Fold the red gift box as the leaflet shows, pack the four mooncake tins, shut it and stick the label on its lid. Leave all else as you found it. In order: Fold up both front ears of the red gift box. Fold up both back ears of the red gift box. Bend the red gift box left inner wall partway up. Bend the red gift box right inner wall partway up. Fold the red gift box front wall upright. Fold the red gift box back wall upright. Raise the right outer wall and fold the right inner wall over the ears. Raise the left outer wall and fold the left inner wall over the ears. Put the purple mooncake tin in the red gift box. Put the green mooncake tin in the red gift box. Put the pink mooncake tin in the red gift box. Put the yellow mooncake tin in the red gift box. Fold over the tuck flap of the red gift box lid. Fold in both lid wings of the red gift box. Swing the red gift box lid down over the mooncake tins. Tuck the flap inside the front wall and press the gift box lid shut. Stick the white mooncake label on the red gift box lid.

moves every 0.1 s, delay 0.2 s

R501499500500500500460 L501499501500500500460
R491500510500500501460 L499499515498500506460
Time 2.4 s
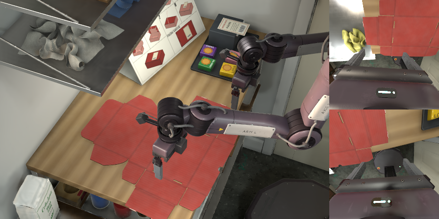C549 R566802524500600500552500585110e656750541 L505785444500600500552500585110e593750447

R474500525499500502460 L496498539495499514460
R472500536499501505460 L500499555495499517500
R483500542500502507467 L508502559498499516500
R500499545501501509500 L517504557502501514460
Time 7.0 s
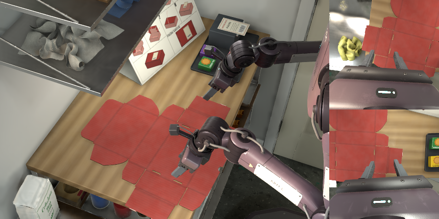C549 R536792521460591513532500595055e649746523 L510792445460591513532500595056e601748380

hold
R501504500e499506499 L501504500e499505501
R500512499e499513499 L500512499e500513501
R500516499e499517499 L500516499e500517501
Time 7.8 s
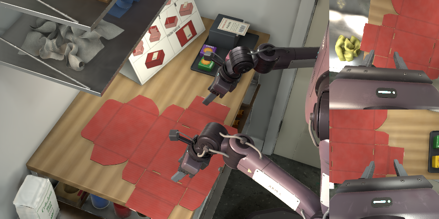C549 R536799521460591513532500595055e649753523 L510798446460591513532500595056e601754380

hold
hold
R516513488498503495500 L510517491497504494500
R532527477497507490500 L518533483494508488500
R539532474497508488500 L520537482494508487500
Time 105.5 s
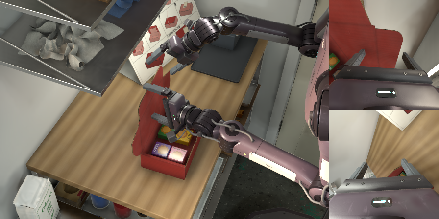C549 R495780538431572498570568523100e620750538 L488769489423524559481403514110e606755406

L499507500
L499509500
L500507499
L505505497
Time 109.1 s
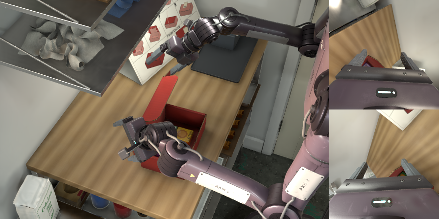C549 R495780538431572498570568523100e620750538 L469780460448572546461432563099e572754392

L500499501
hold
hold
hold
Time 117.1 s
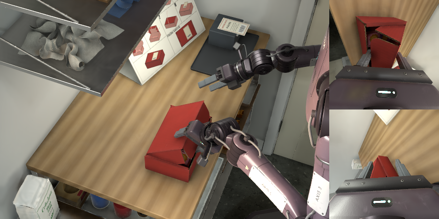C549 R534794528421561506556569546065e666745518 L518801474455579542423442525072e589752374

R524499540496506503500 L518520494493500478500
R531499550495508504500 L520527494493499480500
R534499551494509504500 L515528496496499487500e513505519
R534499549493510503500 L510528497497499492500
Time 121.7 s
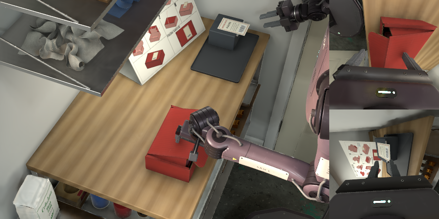C549 R594794617421552534548586480030e678733528 L524805473495595529407484534099e601756410

hold
hold
hold
hold
L501500498501500503494
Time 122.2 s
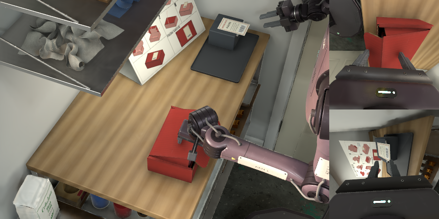C549 R594794617421552534548586480030e678733528 L524805473494595529407484534086e601756410

L502499498502500505489
L501495499
L498492501500499500483
L495491502500499499500
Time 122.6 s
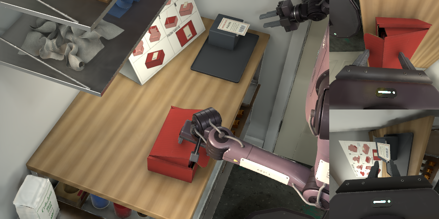C549 R594793617421552534548586480030e678733528 L524804472490595531408479533079e601756405

L494492502500500499492
L494493502
L493494501501500501492e491501503
L493495500501500504500
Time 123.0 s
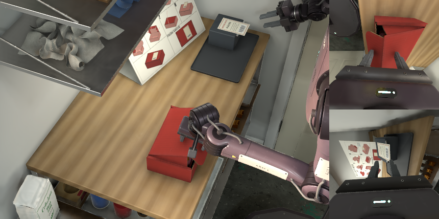C549 R594794617421552534548586480030e678733528 L522801474491595530408481533061e600756410

L493497500502500506497
L495498501503500506500
L497499501503500506500
L498500500502500505500
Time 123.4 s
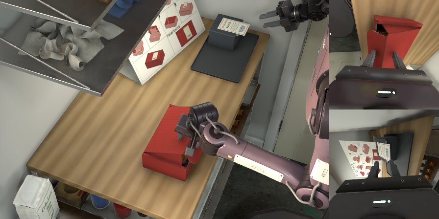C549 R594793617421552534548586480030e678733528 L519799474485593533409474532050e597757405

L498500500501500504500
hold
hold
hold
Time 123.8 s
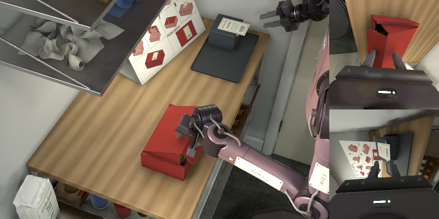C549 R594793617421552534548586480030e678733528 L518799475479592534411468532050e595757398

hold
R482496479498498496540
R463493460496496492540
R456491452496495491540
R456491452496495491540e497503502
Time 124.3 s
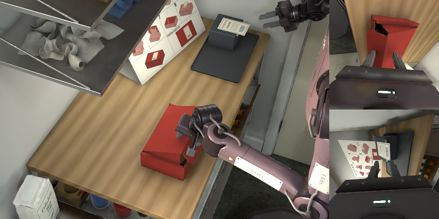C549 R589793611423556531552583479030e678734526 L518799475479592534411468532050e595757398

R456491453496495491540e494503508
R457491454496495492537e489505512 L501500499
R457492454496495492500
R457492453496495491500
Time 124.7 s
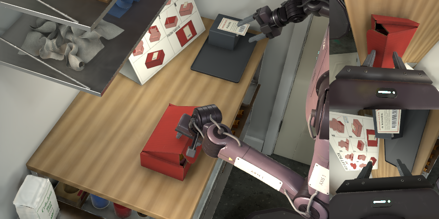C549 R569789591429568522564574479084e675735529 L518799475479592534411468532050e595757398

R456493454496496491500
R456495455495496492500
R455497456494497492500
R454500457493499493500
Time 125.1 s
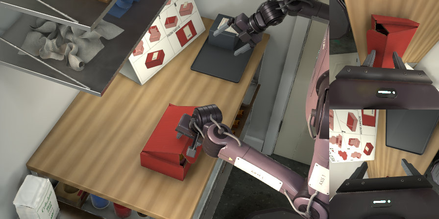C549 R549787571438577513575563479100e662741537 L518799475479592534411468532050e595757398

R453503459493500493500
R452505460492501493500e430525479
R451505461492502494500e426526456
R450506458491502494500e430517448
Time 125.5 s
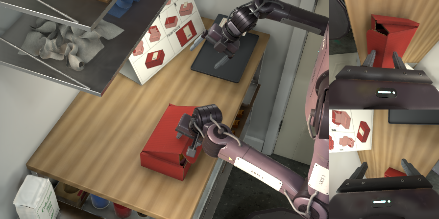C549 R531787555446584505581553475100e643747541 L518799475479592534411468532050e595757398

R451507459491502494500e438504457
R451507459492502494500e447494475 L500499499501500500514
R452508460492502494500e452488491 L501497499500501500500
R452508462492502494500e453483498 L503494498500503499500
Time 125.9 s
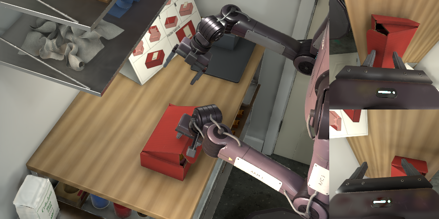C549 R506791535456589493585539465100e607753519 L518799475480592534411468532050e595757398

R452508463492503494500e452478498 L503492498499503499500
R454508463492503495500e453473498 L503492499499503499500
R461513463493503496500 L503492498499503498500
R469518464495502497500 L504493498500503498500
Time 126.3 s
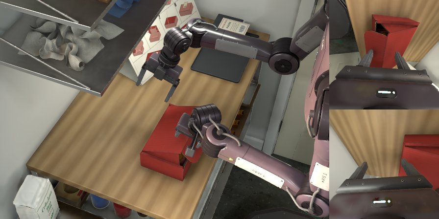C549 R484795517465592483587525458100e586744517 L519797474482592535412469535064e598757404

R480523466 L504496498
R489525469
R496525474500502501500
R499522478 L501499500
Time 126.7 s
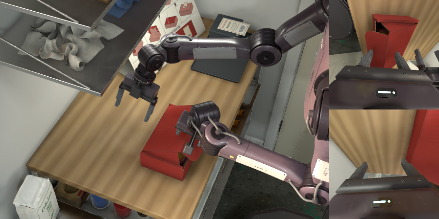C549 R471803500469592477588519456100e575736513 L520795474485592535412471538064e600756409

R503517485
R506510492
R506505497500500500500
hold
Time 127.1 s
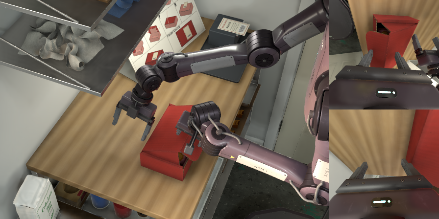C549 R471812492468592478587519455100e574735510 L520795473485592535412471538064e600756409

hold
hold
hold
L497506501500500501497
L494511502500500501495
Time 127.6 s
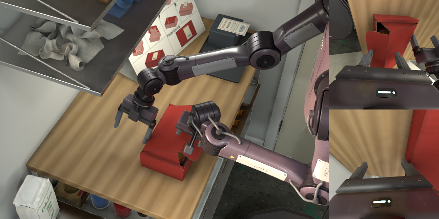C549 R471813491468592478587519455100e574735509 L520795474485592535412471538064e600756409

L494510502500500501500
L496505502
L497501502500500501496
L496499502500500501491
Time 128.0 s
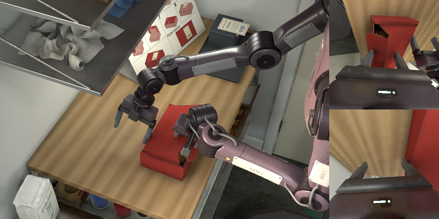C549 R471813491468592478587519455100e574735509 L517799474484592535413470538059e596757405

L496497502
L496496502501500502496
L495496502502500505500
L496497502503500507497
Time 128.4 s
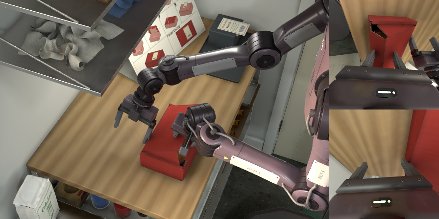C549 R471813491468592478587519455100e574735509 L515798475483592535413469538047e595757405

L497499502504500508500
L498500502504500508500e487499466
L498500501503500507500
L498500501502500506500
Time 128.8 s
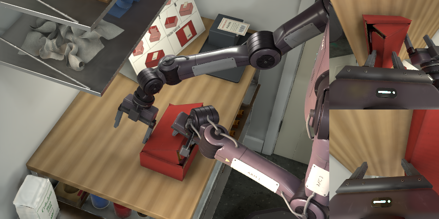C549 R471813491468592478587519455099e574735510 L514797476475588539416460537044e593757397

hold
hold
L500500500501500501500
hold
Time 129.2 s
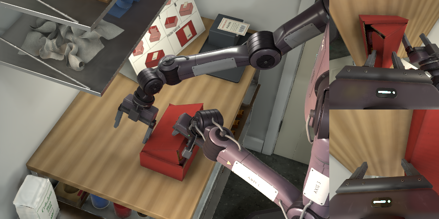C549 R471813491468592478587519455100e574735510 L514797476469586541419454536044e590756388

hold
L502504499497501495500
L504508498496501492500
L504509499498500497500
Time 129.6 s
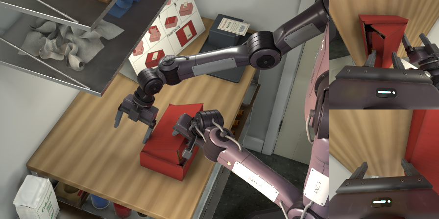C549 R471813491468592478587519455099e574735510 L514798476472587540418457537044e591757391

L505510499501500503506
L506510498503500506500
R501498502500500501500 L506510497502501505527
R498489512500501502500 L510510496499500499500e499499494
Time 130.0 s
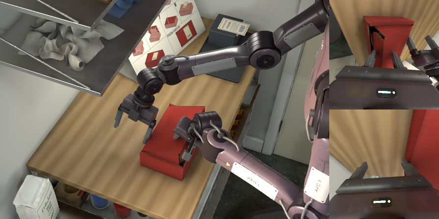C549 R471813491469592478587519455100e574735509 L515802475471587541418456536045e590756386

R496477525500502503500 L513510496497500494500e504502508
R504468537 L511513497e503500504
R516464544501500501460 L508516498500500500500e498498494
R528469544503499502500e525518515 L505515499e496498492
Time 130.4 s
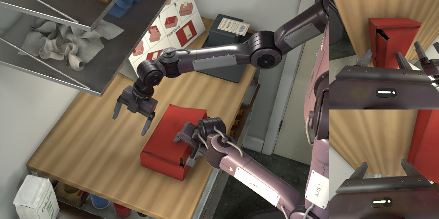C549 R471804501466591478586521453100e577738513 L519807473475588539417459537072e591755384

R538476542505499504500e532522512 L504513499
R545484540506498505500 L503511499500500500500
R550490538508498505500 L502510500
R551493536508498506500 L502507500
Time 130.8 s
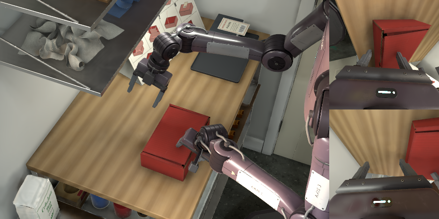C549 R486793520461591484585529456074e592748518 L520813473473588540417458537072e590755381

R551493535508497506500
R551493535509497506500e546510508
R550493536509498506500e547506511
R550492536508498506500e548503509
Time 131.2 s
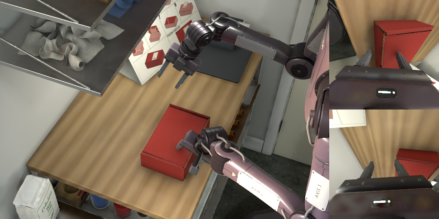C549 R508790536453588495583543464060e614755520 L520814473473588540417457537072e590755381

R551492535508498506500e550499508
R550494536508498506500
R549495537508498506470
R548496538507500506500
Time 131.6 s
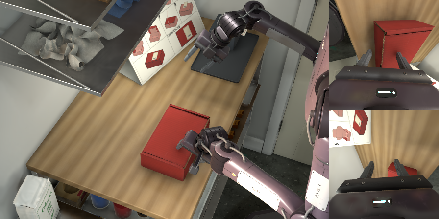C549 R530787552445583504579554473060e637755523 L520814473473588540417457537072e590755381

R546498539507501507500
R545501541506502508500
R544503543505503508500
R542505544505504508500
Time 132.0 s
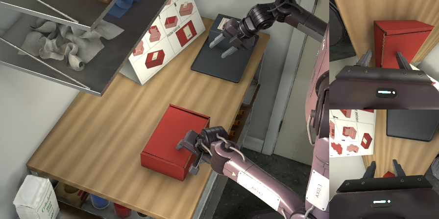C549 R551786570436576512573565478034e657750520 L520814473473588540417458537072e590755381

R542507545505504509500
R542507545504505509500
R542507545504505508500
R542507545504505508500
